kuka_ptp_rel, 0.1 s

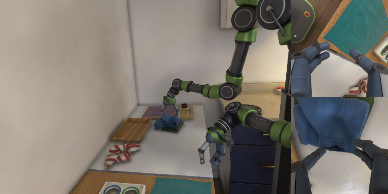R joints 31 5 91 25 -64 140, 509 -429 101, 0 0 -100, -100 -9 0, 57, tips 0 -38 145, 12 37 147, -12 37 146. L joints -60 -30 120 -60 -92 -88, 293 139 123, 28 18 -94, 79 51 34, 41, tips 0 30 145, 12 -29 146, -12 -28 147. Torso joints 752. Base. Camera 355 928 644, 22 -94 -27, -97 -21 -9

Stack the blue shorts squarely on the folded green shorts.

R: PTP_REL {A1 -0.85, A2 -0.30, A3 0.00, A4 -2.78, A5 1.46, A6 3.70}
R: GRIP(57.8)
L: GRIP(41.7)
